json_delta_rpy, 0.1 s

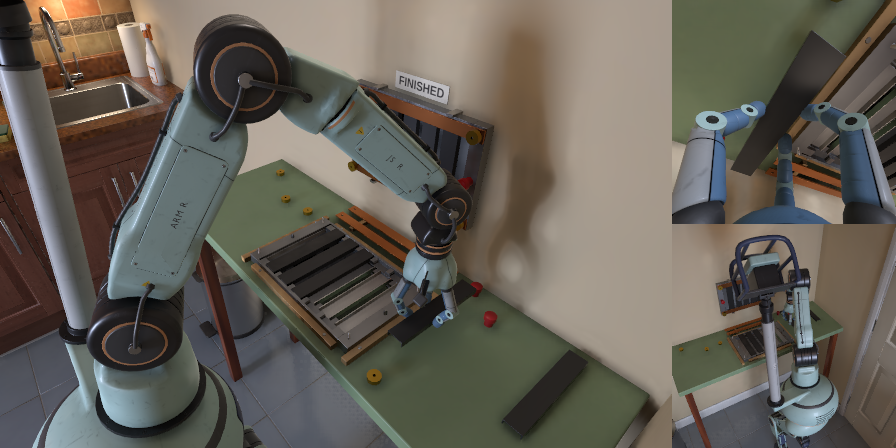R 399 -178 69, 0 -1 -100, 0 100 -1, 43, tips 0 -32 147, 24 16 146, -24 15 146. Base. Camera -67 -503 677, 50 63 -59, 78 -63 -2

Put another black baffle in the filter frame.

{"arm": {"position": {"x": -7.3, "y": 22.4, "z": -0.1}, "grip": 0.20}}
